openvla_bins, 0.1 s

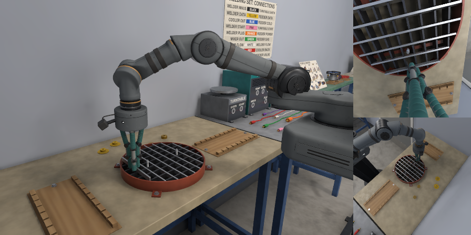R -142 158 788, -1 95 32, 95 11 -30, 10. Base. Camera 440, -1 -95 -30

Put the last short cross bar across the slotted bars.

128 128 128 126 128 127 0 128 128 128
